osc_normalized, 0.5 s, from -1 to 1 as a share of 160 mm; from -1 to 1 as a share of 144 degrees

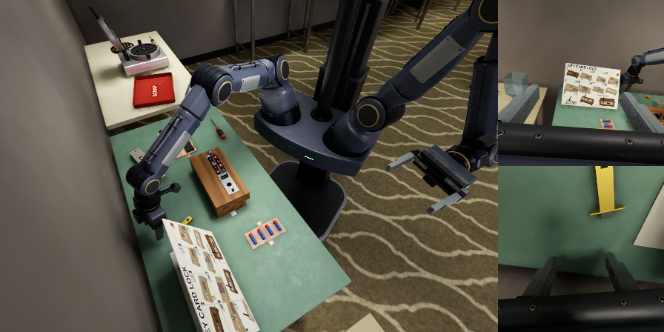R 703 -210 47, 21 -3 -98, 14 99 0, 64. L 327 354 325, 88 -46 -7, -46 -89 6, 110. Base. Camera 805 262 783, -51 -40 -76, -60 80 -1

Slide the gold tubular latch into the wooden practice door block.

[-0.145, 0.187, -0.111, 0.011, -0.002, 0.034, -0.16, 0.000, 0.000, 0.000, 0.000, 0.000, 0.000, -1.00, 0.000, 0.000, 0.000]
